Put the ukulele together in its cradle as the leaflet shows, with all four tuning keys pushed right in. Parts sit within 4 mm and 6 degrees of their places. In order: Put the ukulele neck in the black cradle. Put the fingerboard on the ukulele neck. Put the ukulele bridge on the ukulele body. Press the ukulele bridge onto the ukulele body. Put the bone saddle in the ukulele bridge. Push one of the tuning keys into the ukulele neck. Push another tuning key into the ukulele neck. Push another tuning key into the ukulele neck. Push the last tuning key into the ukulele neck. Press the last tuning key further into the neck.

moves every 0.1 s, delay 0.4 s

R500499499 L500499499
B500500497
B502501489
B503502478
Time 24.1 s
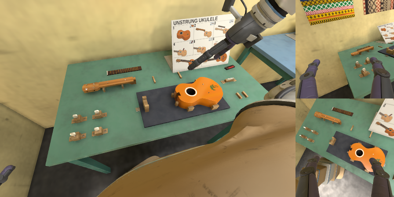C554 R549562332463590523579517559126t500426646i500574647e622503287 L397583257501507600598518498126t500575646i500426647e432592148 E469554

B505503467
B506504456
B508505445
B509506437
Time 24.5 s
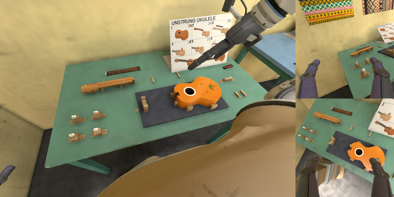C554 R549562332463590523579517559126t500426646i500574647e621503288 L397583257501507600598519498126t500575646i500426647e433591147 E469554

B510506430
B510507425
L500499500 B511507421
B512507420
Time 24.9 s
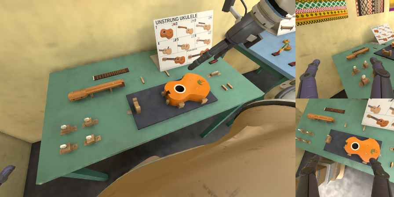C554 R549562332463590523579517559126t500426646i500574647e621503289 L397583257501507600598519498126t500575646i500426647e435591146 E469554

B512507418
B512507419
B511507422
B510506428
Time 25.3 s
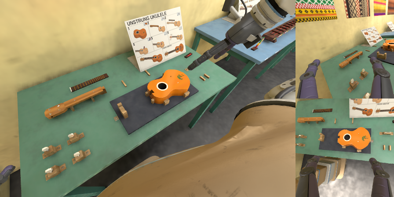C554 R549562332463590523579517559126t500426646i500574647e622503287 L397583257501507600598519498126t500575646i500426647e432592148 E469554

B510506432
B509505440
B507505448
B506504458
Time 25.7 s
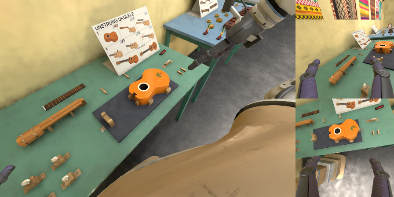C554 R549562332463590523579517559126t500426646i500574647e621503290 L397583257501507600598518498126t500575646i500426647e435592146 E469554

B504503470
B502502482
hold
hold
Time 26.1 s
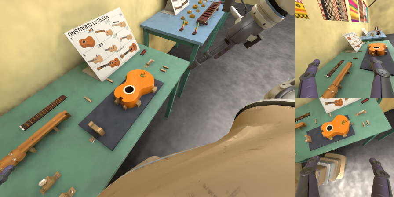C554 R549562332463590523579517559126t500426646i500574647e621503288 L397583257501507600598518498126t500575646i500426647e434591147 E469554

hold
hold
L495503508496503500500t500493500i500507500
L490509516492506499500t500488500i500512500
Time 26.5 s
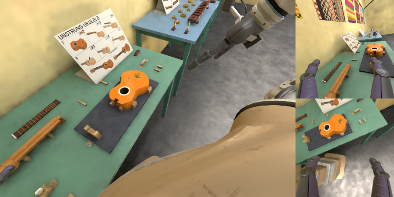C554 R549562332463590523579517559126t500426646i500574647e622503287 L397583257501507600598518498126t500575646i500426647e432591148 E469554

L485520523487509499500t500488500i500512500
L482530526484511499500t500491500i500511500
L479538527482513499500t500493500i500511500
L478541525482513499500t500495500i500511500
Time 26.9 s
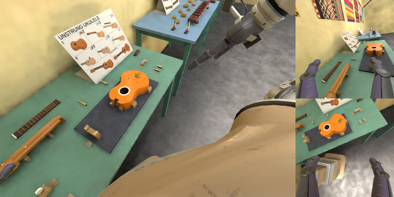C554 R549562332463590523579517559126t500426646i500574647e621503287 L396584260504511599598518494124t500571646i500430647e429592149 E469554

L477540521481513499500t500495500i500511500
L478538518481513500500t500494500i500511500
L480533513484511500500t500493500i500511500
L483528510487509500500t500492500i500511500
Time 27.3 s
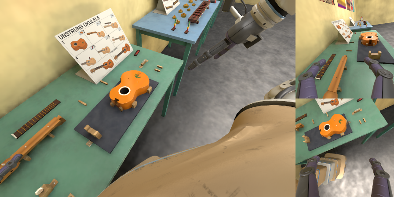C554 R549562332463590523579517559126t500426646i500574647e622503287 L389598270521532593596513474097t500558646i500444647e404588157 E469554

L490521506490506500500t500492500i500505500
L494515505493503501500t500492500i500505500
L499508502t500492500i500504500
Lt500492500
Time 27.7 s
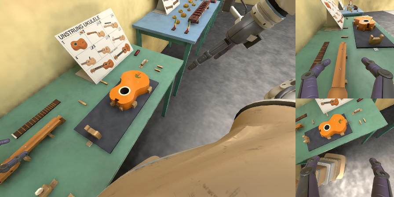C554 R549562332463590523579517559126t500426646i500574647e622503286 L380614277536551578590504456077t500551646i500457647e384579174 E469554

L501499499500500500500t500499499i500504499
Lt500492498i500516497
Lt500497499i500504499
Lt500490499i500510498
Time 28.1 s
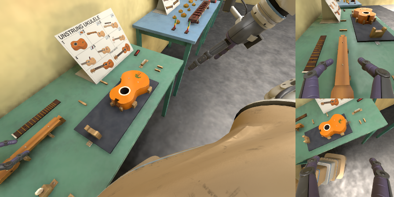C554 R549562332463590523579517559126t500426646i500574647e622503286 L378621279539557572588500452060t500540646i500464647e380577183 E469554

Lt500500501i500492501
L501498500
L501497500t500504501
Li500496501
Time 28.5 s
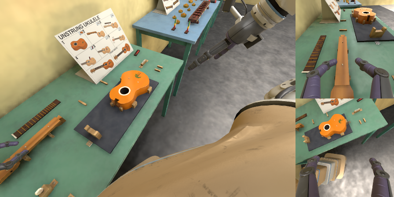C554 R549562332463590523579517559126t500426646i500574647e622503286 L378621279539557572588500452046t500535645i500472645e380577184 E469554

hold
hold
L498504503500501500500
L496511507
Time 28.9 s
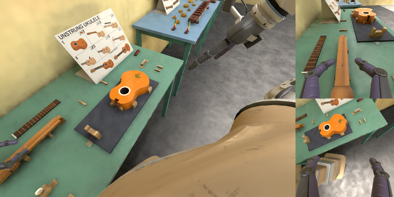C554 R549562332463590523579517559126t500426646i500574647e622503286 L378620279539557572588500452052t500535646i500466646e380577184 E469554

L499516508
L502517506
L503514504
L503511503
hold
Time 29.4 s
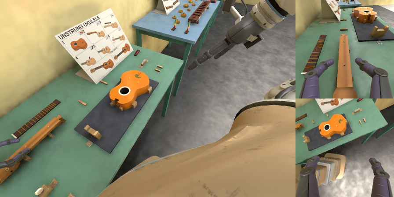C554 R549562332463590523579517559126t500426646i500574647e622503286 L377624281540557571587500451054t500535646i500465647e379577187 E469554

L501501500
hold
hold
Lt500495500i500505500
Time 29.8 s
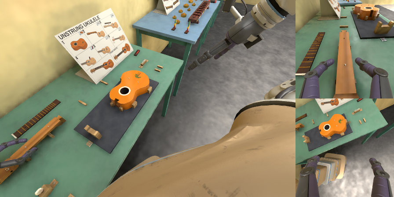C554 R549562332463590523579517559126t500426646i500574647e622503286 L378630283540557571587500451054t500535646i500465647e381579190 E469554

hold
Lt500495500i500505500
Lt500495500i500505500
Lt500495500i500505500
Lt500495500i500505500
Lt500495500i500505500
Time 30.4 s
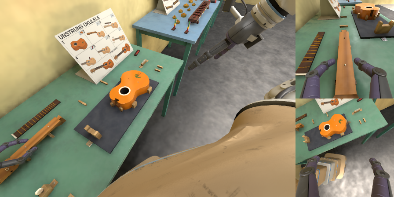C554 R549562332463590523579517559126t500426646i500574647e622503286 L378630283540557571587500451046t500531646i500468647e381580190 E469554

Lt500499500i500505500
Lt500499499i500502499
Lt500490497i500514496
Lt500481493i500526490
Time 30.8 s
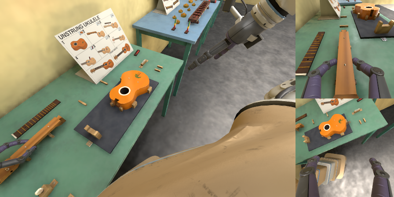C554 R549562332463590523579517559126t500426646i500574647e622503286 L378630283540557571587500451035t500526646i500474647e381580190 E469554

Lt500476491i500533485
L501498499
L501493499t500477491i500533485
L500488499
L500482499
L501478499
L501479499
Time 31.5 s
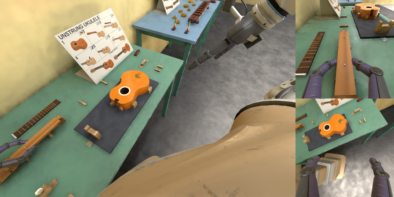C554 R549562332463590523579517559126t500426646i500574647e622503286 L378630283540557571587500451031t500524645i500476646e381580190 E469554

L501484499
L501490499
hold
hold
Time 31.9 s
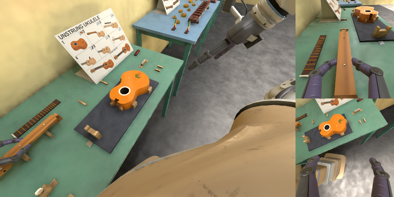C554 R549562332463590523579517559126t500426646i500574647e622503286 L378622283540558571587500451031t500524645i500476646e380578189 E469554

hold
L512491503
L526484508
L541484512
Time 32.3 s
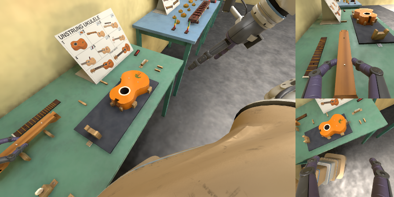C554 R549562332463590523579517559126t500426646i500574647e622503286 L378620283540558571587500451031t500524645i500476646e379577188 E469554

L550487514
L556490516
L557490517
L560491517
L559491517
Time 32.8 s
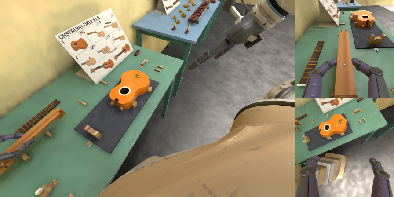C554 R549562332463590523579517559126t500426646i500574647e622503286 L390615287540558571587500451031t500524645i500476646e382581188 E469554

L558491517
L556492516
L550495514
L542498511
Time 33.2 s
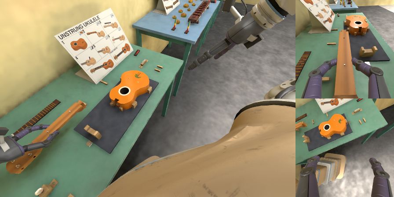C554 R549562332463590523579517559126t500426646i500574647e622503286 L411612293540558571587500451031t500524645i500476646e386587193 E469554

L532502508
L521505505
L510504501
hold
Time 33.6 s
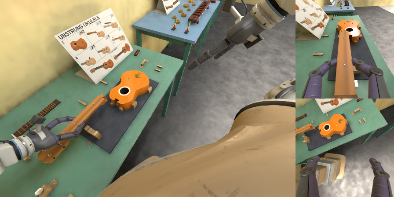C554 R549562332463590523579517559126t500426646i500574647e622503286 L434610300540558571587500451031t500524645i500476646e393593205 E469554

hold
hold
hold
hold
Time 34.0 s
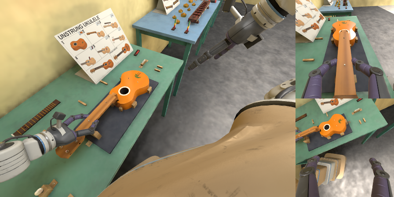C554 R549562332463590523579517559126t500426646i500574647e622503286 L444612303540558571587500451031t500524645i500476646e399597209 E469554

hold
L499499498
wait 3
L500501499
L500504499501500501500
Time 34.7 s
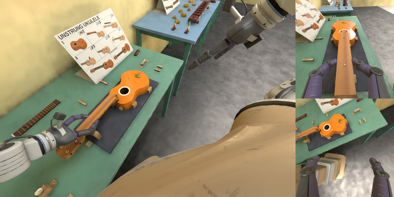C554 R549562332463590523579517559126t500426646i500574647e622503286 L444612303540558571587500451031t500524645i500476646e399597209 E469554

L500505499
L499505499
L499507499
L500509499
L500509498
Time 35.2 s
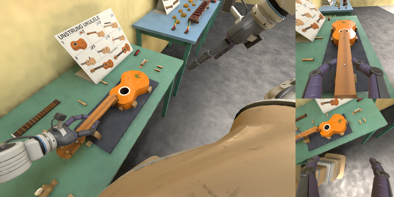C554 R549562332463590523579517559126t500426646i500574647e622503286 L444613303540557571587500451031t500524645i500476646e400597208 E469554

L500509498
L500510499
L500510499
L499510499
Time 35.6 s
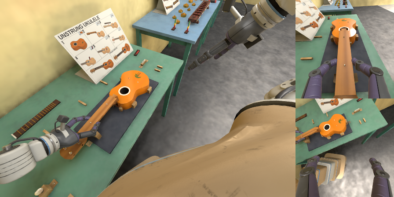C554 R549562332463590523579517559126t500426646i500574647e622503286 L444616303540557572587501451031t500524645i500476646e401599206 E469554

L499509498
L500505498500499500500
hold
hold
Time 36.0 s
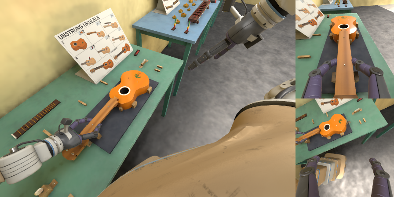C554 R549562332463590523579517559126t500426646i500574647e622503286 L444622303540557572587501451031t500524645i500476646e404601203 E469554

hold
hold
L499500499
hold
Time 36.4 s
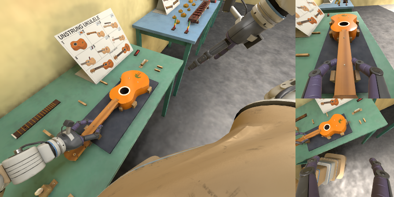C554 R549562332463590523579517559126t500426646i500574647e622503286 L444624303539557572588501452031t500524645i500476646e405601202 E469554

hold
L500500499t500483494i500526490
Lt500494499i500509498
Lt500501500i500499500
Lt500503500i500497500
Lt500505500i500496500
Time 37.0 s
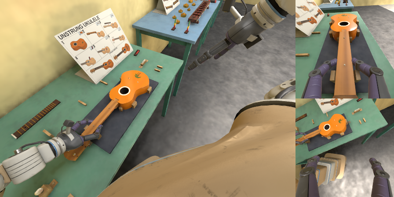C554 R549562332463590523579517559126t500426646i500574647e622503286 L444624304539557572588501452032t500524645i500476646e405601202 E469554

Lt500508500i500493500
hold
Lt500504500i500496500
L499497498
L499492498
L499486497
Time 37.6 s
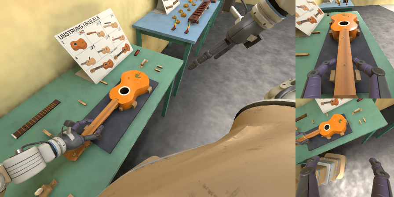C554 R549562332463590523579517559126t500426646i500574647e622503286 L444624303539558572588501452044t500531646i500470646e405601202 E469554

L498480495
L497477493
L496480494
L497484495
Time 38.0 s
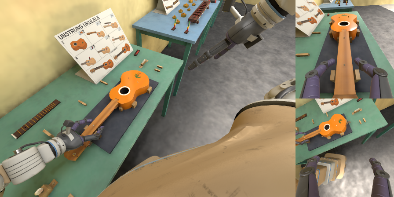C554 R549562332463590523579517559126t500426646i500574647e622503286 L444623303539557572588501452049t500533646i500467646e405601202 E469554

hold
L500496498
hold
hold
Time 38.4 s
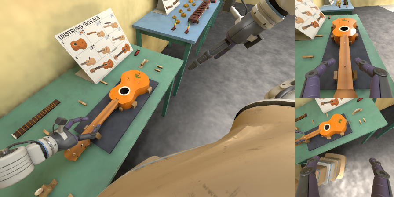C554 R549562332463590523579517559126t500426646i500574647e622503286 L443615301539557572588501452049t500533646i500467646e400598205 E469554

B501499498
B506493490
B515483475
B524471459
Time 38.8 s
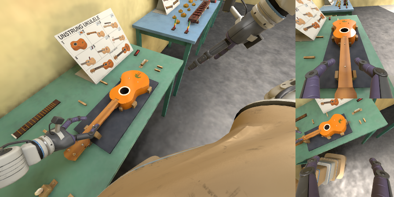C554 R549562332463590523579517559126t500426646i500574647e622503286 L442613301539557572588501452049t500533646i500467646e399597205 E469554

B531462447
B535457441
B534457441
B530463448
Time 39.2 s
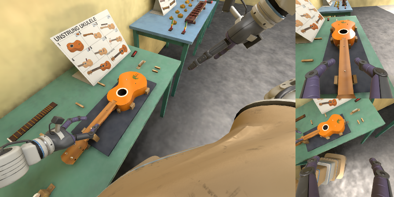C554 R549562333463590523579517559126t500426646i500574647e622503288 L442613302539557572588501452049t500533646i500467646e400597207 E469554

L500498495 B523472460
B513485478
hold
hold
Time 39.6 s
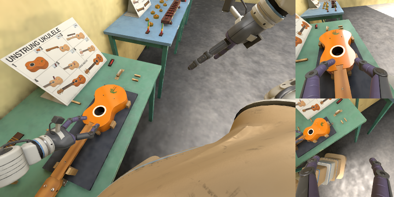C554 R549563332463590522579517559126t500426646i500574647e622503285 L442613301539558572588501452049t500533646i500467646e399597204 E469554

hold
hold
hold
hold
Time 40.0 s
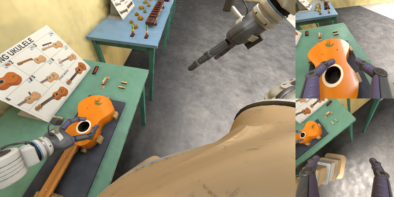C554 R548562331463590523579517559126t500426646i500574647e621503284 L442613300539558572588501452049t500533646i500467646e398597203 E469554

hold
hold
E508499
E529496
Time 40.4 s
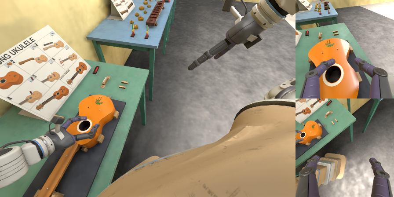C554 R549563332463590523579517559126t500426646i500574647e622503286 L442613301539558572588501452049t500533646i500467646e399597205 E469554

E560491
E593485
E622481
E643478
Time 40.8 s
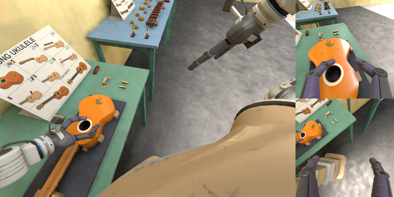C554 R549562332463590523579517559126t500426646i500574647e622503285 L443613301539557572587501451049t500533646i500467646e399597206 E469554

E654476
E655476
E644478
E623481
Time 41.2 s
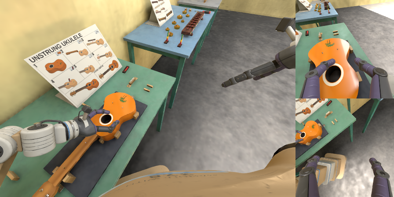C551 R579563311472590533594517531126t500426646i500574647e633504243 L468614315560558556567501426049t500533646i500467646e396598239 E487551

E593486
E557491
hold
hold
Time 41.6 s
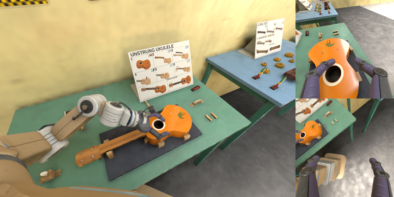C546 R611565247498590543593517469126t500426646i500574647e614506160 L525616317581557508510501400049t500533646i500467646e422600299 E524545

hold
hold
hold
hold
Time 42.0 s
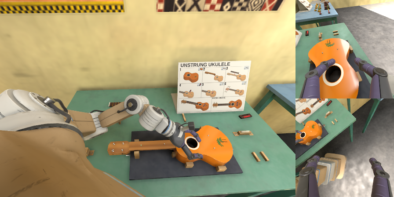C543 R611566211512590542579517441126t500426646i500574647e587507128 L551617304580557482478501402049t500533646i500467646e448601319 E542543

hold
Lt500505502i500495502
Lt500514503i500482503
Lt500531502i500470502
Lt500534499i500469499
Lt500527497i500474497
Lt500512498
Lt500506498
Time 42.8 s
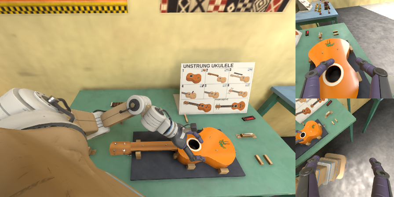C543 R611567209512590542578517440126t500426646i500574647e586507127 L552617304580557482477501403060t500538648i500462648e449601320 E543542

Lt500503499
hold
L498498501t500495501i500504500
L492490508500504502500t500486501i500511500
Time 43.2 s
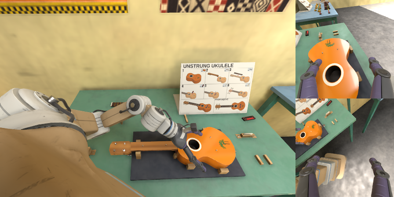C543 R611567209512590542578517440126t500426646i500574647e586507127 L552617304580557482477501403126t500573647i500429647e449601320 E543542

L484481517500508504500t500487500i500511499e499472534
L472482530501513508500t500490499i500510499e489452550
L462488541501516512500t500494499i500510499e481436553
L457493547501516515500t500495500i500512500e481432545
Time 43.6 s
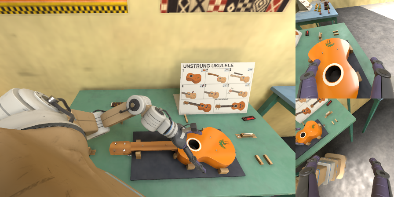C543 R611567209512590542578517440126t500426646i500574647e586507127 L552617304579558481476501403126t500573646i500429647e449600322 E543542

L456497548502513517500t500495500i500513500e488436533
L456501548503510518500t500494500i500513498e494443524
L456502548504507519500t500492500i500513493e499448517
L457504546505503519500t500492500i500513487e503454512
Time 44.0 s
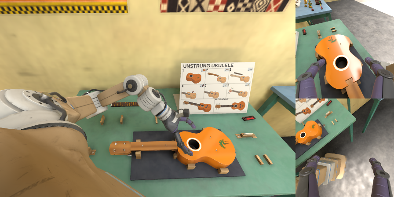C543 R611566209512590542578517440126t500426646i500574647e585507127 L542612315569566470461499408102t500560646i500441646e444584338 E543543

L457505545506500519500t500492500i500511486e504459508
L457506545507497518500t500492496i500504493e505465506
L456507546508494518500t500492493i500503495e504468503
L457508545508491517500t500491490i500501498e504470502
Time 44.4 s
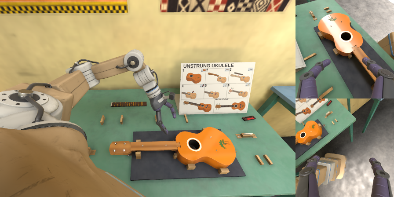C543 R611566209512590542578517440126t500426646i500574647e586507126 L524612334546581464449491414079t500553646i500457644e440560348 E543543

L457509545508489516500e504474502
L456510546509486515500t500496495e503477500
L457511545509485513500t500497495e503483500
L458514544509483511500t500497495e503492500
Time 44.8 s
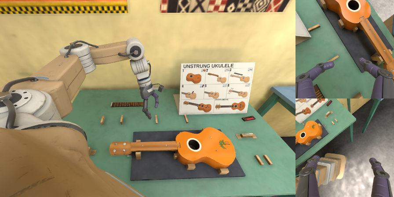C543 R611567209512590542578517440126t500426646i500574647e586507126 L506616353525593472455486412058t500542643i500467632e441545350 E543542

L459517543509483509500t500497498i500501500
L464519537508484507500t500499502i500505499
L469521531507486505500t500499499i500500501
L479520521506491503500i500499500
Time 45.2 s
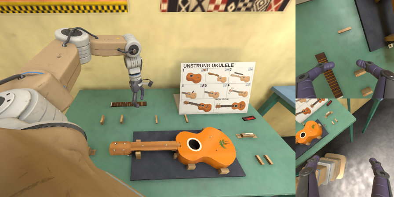C543 R611566209512590542578517440126t500426646i500574647e585507126 L488620372510598485475488404050t500535634i500469630e441535350 E543543

L486518513504494502500
L493511505
Li500499500
L500499499
